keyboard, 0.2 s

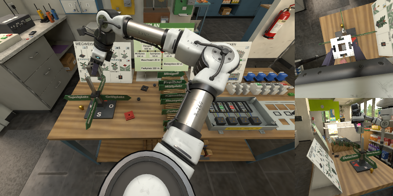R -239 324 455, -50 87 1, -1 -1 100, 48. Base. Camera 1463, 0 76 65, 100 0 0

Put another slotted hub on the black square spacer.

> a7 w1 x11
